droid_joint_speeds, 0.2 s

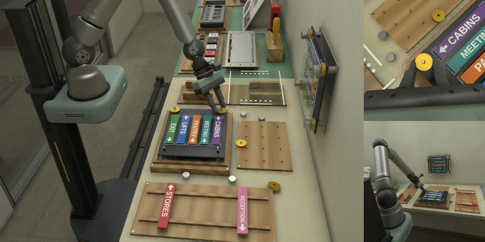R joints -37 38 -39 124 0 3 48, 540 -46 62, 40 -33 -86, -64 -77 0, 32. Torso joints 538. Base. Camera 606 -1113 786, -15 79 -59, 99 14 -7

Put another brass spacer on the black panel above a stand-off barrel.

[-0.01, 0.03, 0.01, 0.00, 0.01, -0.02, 0.01, 0.80, 0.000, 0.000, 0.000, 0.00]
